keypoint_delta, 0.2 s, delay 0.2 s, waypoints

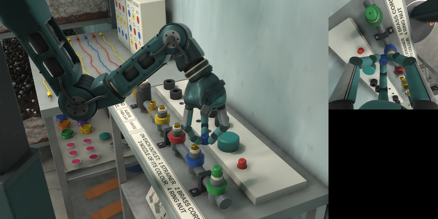R 72 486 737, 1 100 0, -83 1 56, 16, tips 0 -16 152, 14 8 152, -14 8 152. Base. Camera 1468, -2 48 87, 100 5 0

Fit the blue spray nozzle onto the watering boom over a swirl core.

R478502506484500509508500491t500510495i486492492m515492492 B501500500
